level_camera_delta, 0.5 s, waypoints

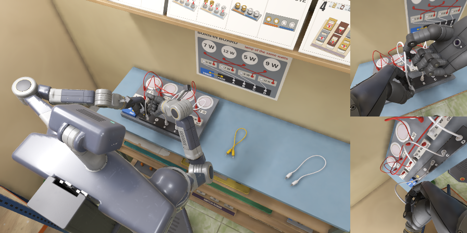R -216 938 728, -84 -7 54, 5 98 20, 0, tips 18 38 107, 21 51 108, 6 45 63, -10 43 56, -22 42 51. L -238 1044 699, 36 88 -30, -44 -12 -89, 4, tips 14 -36 125, 25 -56 126, 6 -54 125, -10 -40 60, -21 -40 54. Base. Camera 1202, -8 83 55, 100 9 0

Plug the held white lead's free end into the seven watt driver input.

R500500500500500500532t497477503i494529502m500500510r500498506l501498507 L500500500500500500496t503489497i497509497m500502499r500499497l500499498 B500500500
